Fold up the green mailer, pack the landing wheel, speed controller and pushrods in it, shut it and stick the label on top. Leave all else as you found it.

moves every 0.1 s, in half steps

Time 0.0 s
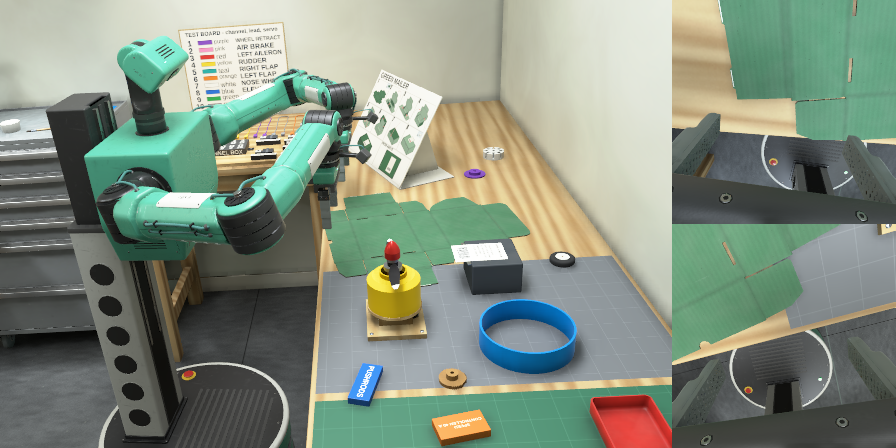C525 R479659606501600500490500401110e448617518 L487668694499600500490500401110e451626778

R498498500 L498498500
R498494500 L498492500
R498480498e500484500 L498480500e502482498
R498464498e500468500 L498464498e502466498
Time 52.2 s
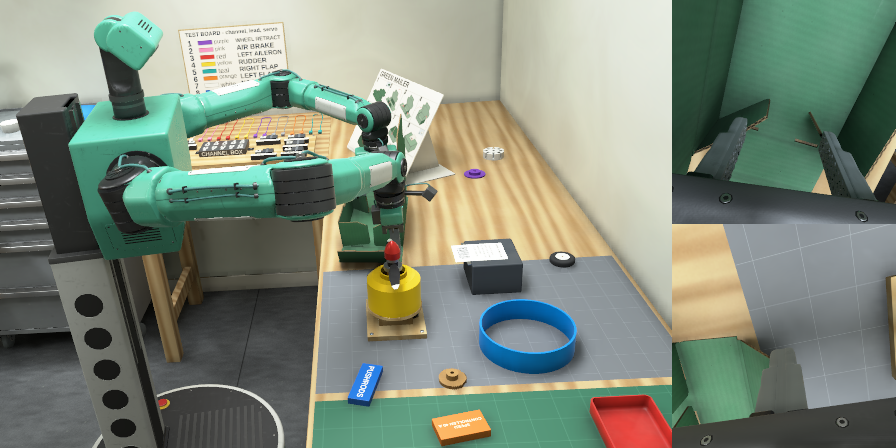C525 R516680596509600505495505400000e473601512 L510679677500600500400500499065e445617743

R496538522507494486500
R502548498503500484500
R501520488501502486500
R499486492501500488500
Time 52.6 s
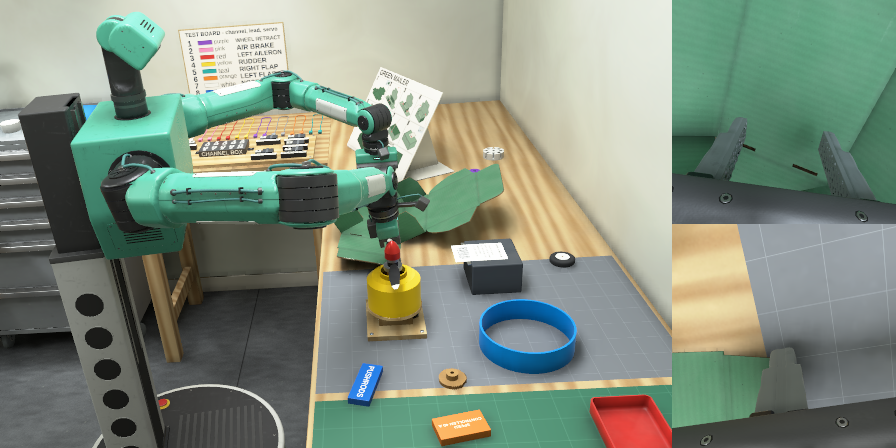C525 R517688599519598508498508400000e474604512 L510680677500600500400500499065e445618744

R498460504509502485500
R499448516517504481500e484484475
R500452522522504480500e484490473
R500462528524504478520e488500477
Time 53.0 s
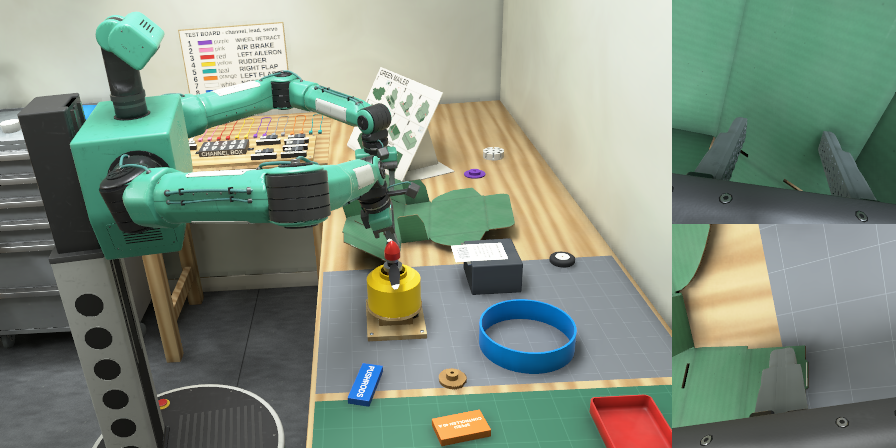C525 R517679601532593518498520402000e470601506 L510680677500600500400500499065e445618744

R499470536526504478500e495510490
R499478546526506478526e502518498
R498490556526508478500e511526511
R498498560524508480500
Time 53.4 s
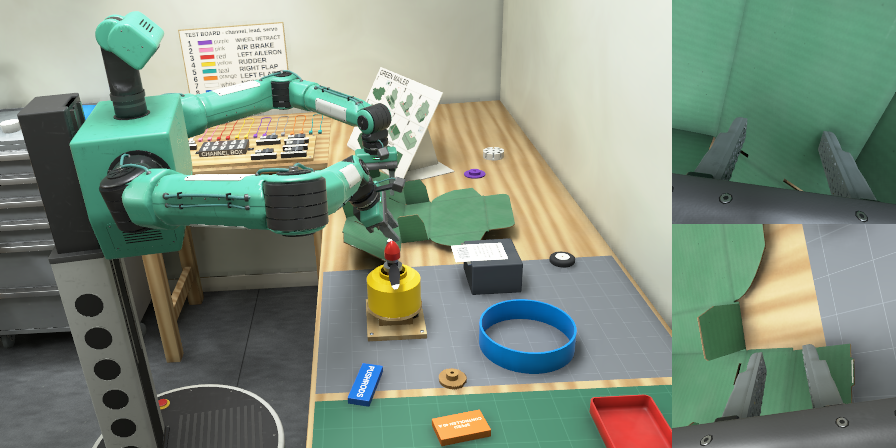C525 R517674611548581533498539408033e470604505 L510680677500600500400500499065e445618743

R498500550521506486500
R497502534515504491500
R498502524502502494500
R498502522490500497500
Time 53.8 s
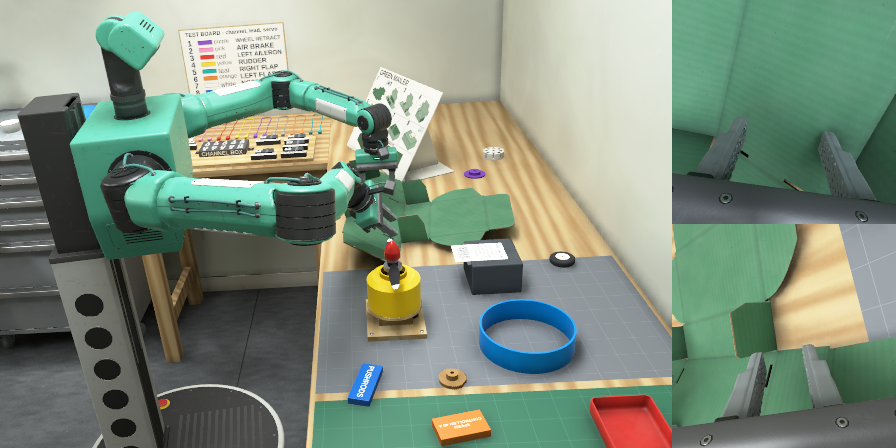C525 R517674620555574539498548412033e473609509 L510680677500600500400500499065e445618743

R499508520478500500500
R499516516470500500509
R497520510466500499500
R498526504464500501500
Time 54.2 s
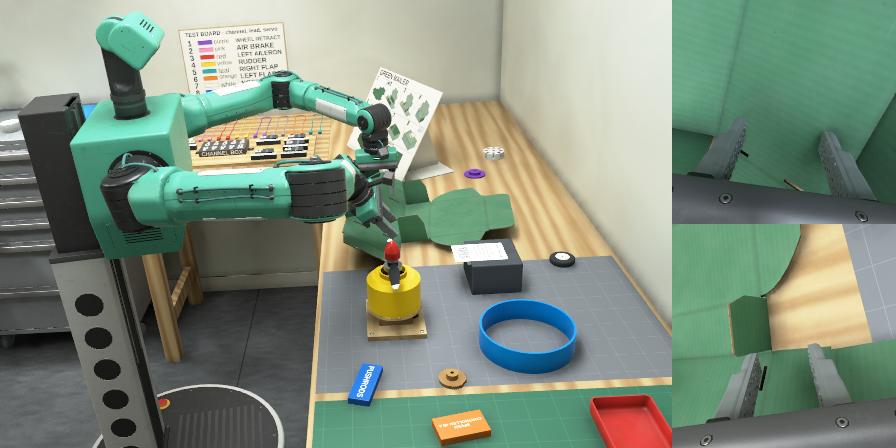C525 R517678623555580523499528404042e478605522 L510680677500600500400500499065e445618743

R498528500466500501500
R496530496468500500494e515488565
R497532492472500500500
R499530488480502501487
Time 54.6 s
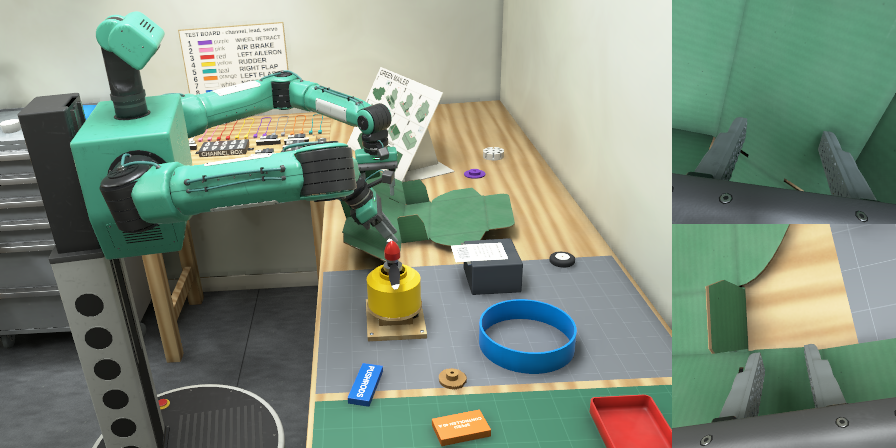C525 R517685623555583503499504400036e482602536 L510680677500600500400500499065e445618743

R497522486490502501500
R497510488
hold
hold
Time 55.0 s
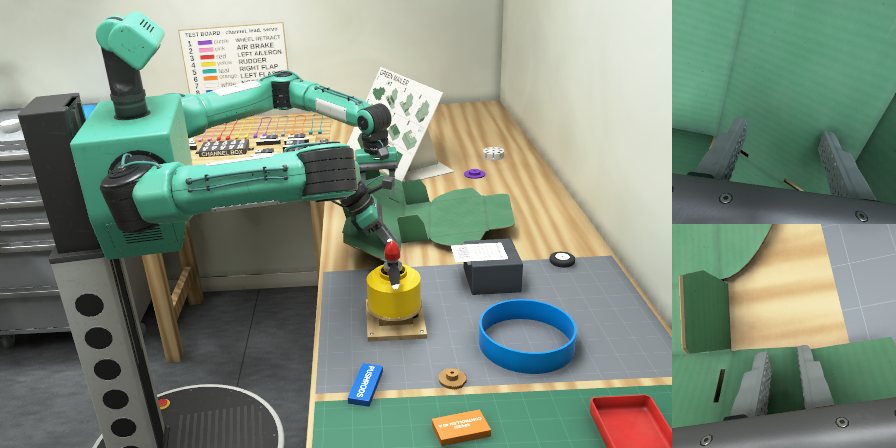C525 R517689621555584498498500400025e482604537 L510680677500600500400500499065e445618743

R498498500500500500483
hold
hold
hold
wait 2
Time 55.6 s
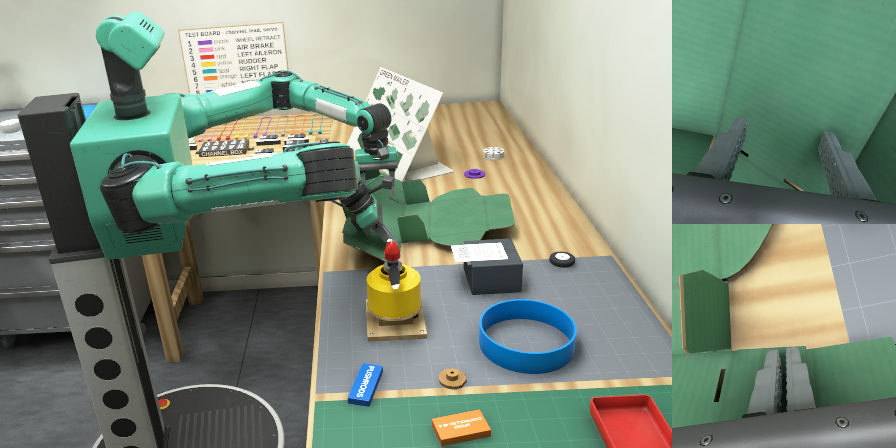C525 R517689621554584498498499400006e482603537 L510680677500600500400500499065e445618743

R508470497501502512508
R516444495502504524517
R518438501504506530500
R519444509504506530508
